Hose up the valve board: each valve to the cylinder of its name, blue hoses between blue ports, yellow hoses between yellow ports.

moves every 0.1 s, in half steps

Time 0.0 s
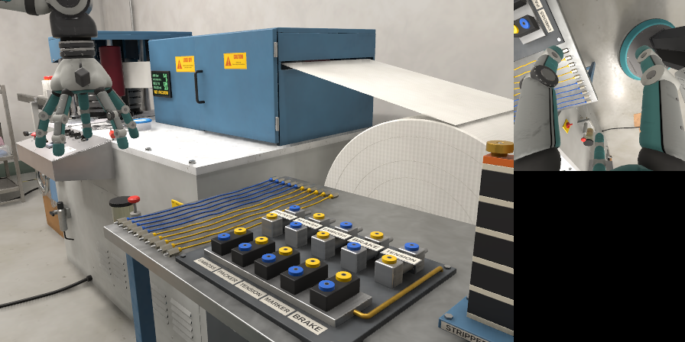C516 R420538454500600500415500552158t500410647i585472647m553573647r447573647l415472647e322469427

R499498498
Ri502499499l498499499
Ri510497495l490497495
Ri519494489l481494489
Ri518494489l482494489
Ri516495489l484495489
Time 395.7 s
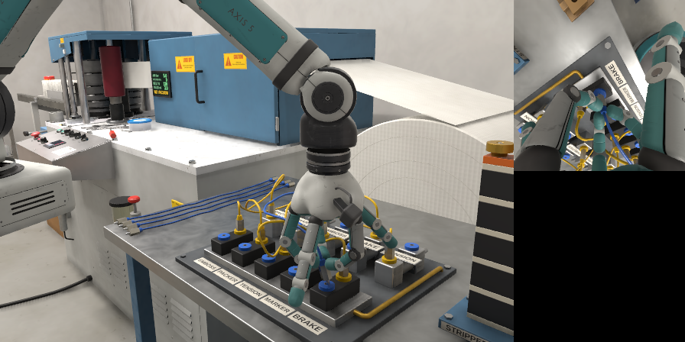C516 R524579394500600500433500574011t500495632i609465633m511515632r490514632l388463630e444455410

Ri498501502r502497498l506502505
Ri498501501l505502505
Ri497501502m497497498l504501504
Ri497501502r503497498l506502504
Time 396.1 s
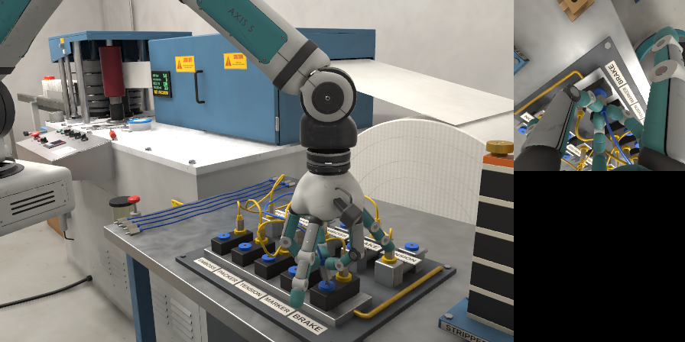C516 R524579394500600500433500574011t500495632i605466635m511515632r490514632l393465635e444455410

Ri494502504l504501503
R498498501i494502504l502501501
R498496501i494502504
R498494501502500504500i493502504l498499498
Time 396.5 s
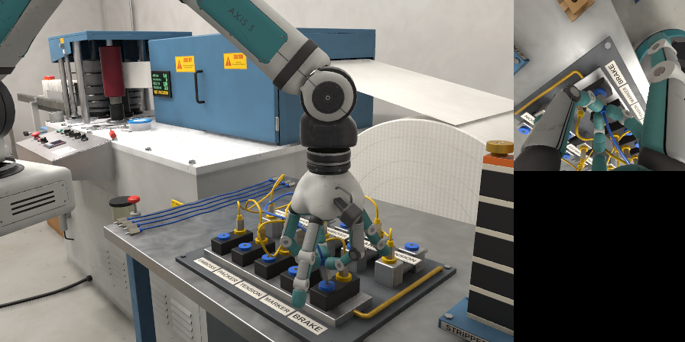C516 R524578394500600500433500574010t500495632i600468639m511514632r490513632l401468640e444455410

R499496498508500510500t500504497i493502504l498499499
R503498497515500515500i493502504l498499499
R503498497518500516500t500503498i494502503
R503498497518500516500l500500499
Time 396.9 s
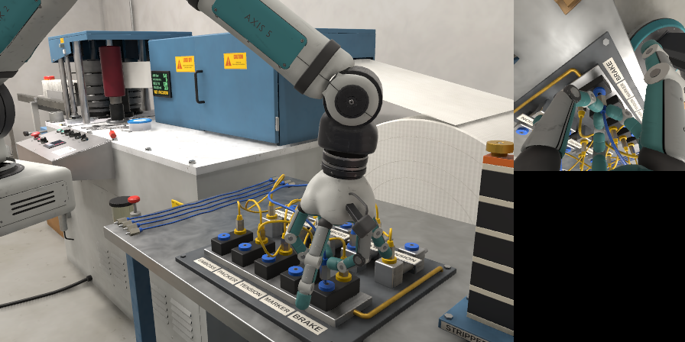C516 R525578393489599511434484573010t500495632i592470644m511514632r490513632l400467640e448460407

R500500496518500518500
R501500497515500515500m498498498
R500500500508500508500
R497498499
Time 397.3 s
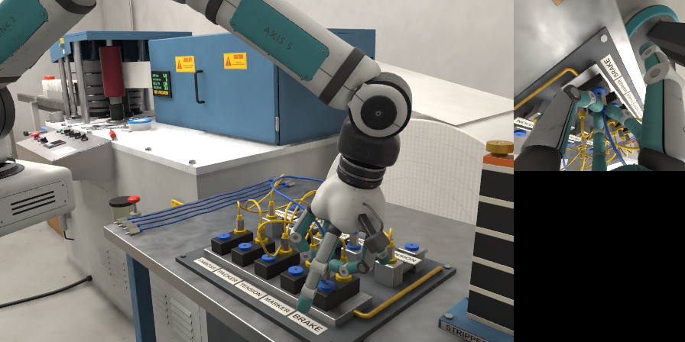C516 R525578393480596520435472571010t500495632i590471644m511515632r490513632l404469643e453466403

hold
hold
hold
Rt500502498i501500500l495498496
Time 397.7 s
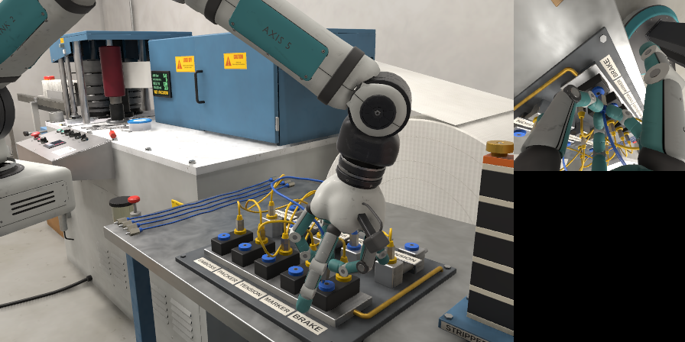C516 R525578393480596520435472571010t500495632i590471644m511515632r490513632l405469643e453466403

hold
hold
hold
R498498501498500494500
R498496501498500490500
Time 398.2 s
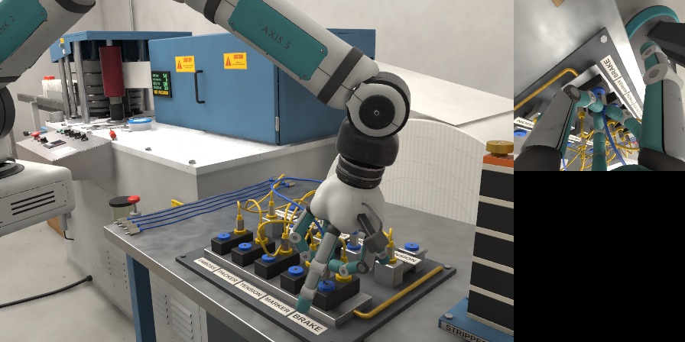C516 R525578393482596519435474571010t500495632i592470644m511514632r490513632l405469643e452465404

R498496501497500488500
R499498498497500488500
R500496500496500486500
R500496500497500488500
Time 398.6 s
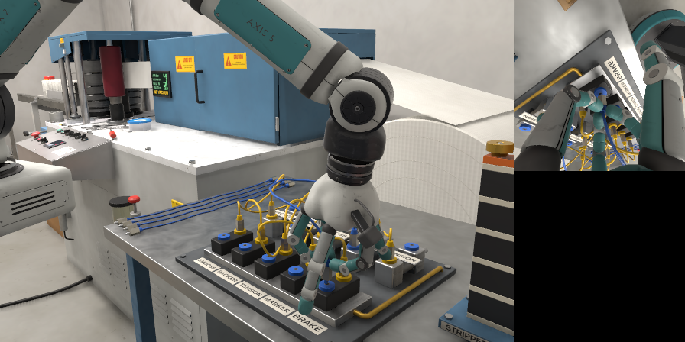C516 R526578393491598517433481572010t500495632i592470644m511514632r490513632l405469643e449461404

R498496501497500493500
Rr504498497
hold
hold
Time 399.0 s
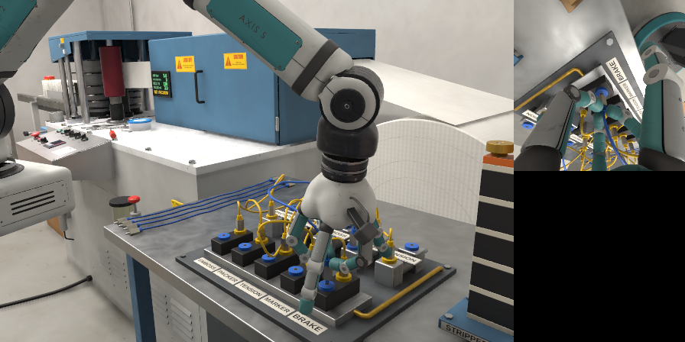C516 R526578393494599516432484572010t500495632i592470644m511514632r490513632l405469643e447459405

hold
R498500501
R498502501
R498502501
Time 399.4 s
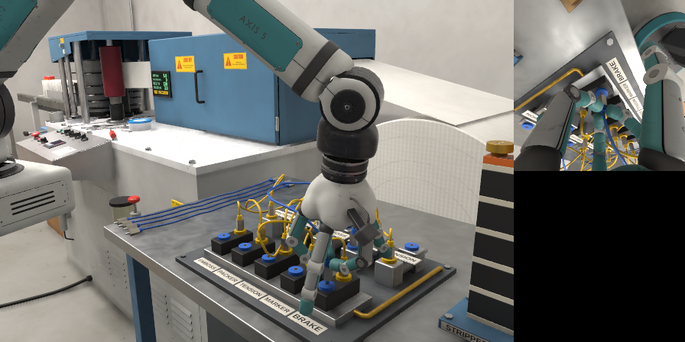C516 R526578393494599516432484572010t500495632i592470644m511514632r491513632l405469643e448460405

R498504501
R498508501
R497508499i499500501m497498499l495499497
R497510499
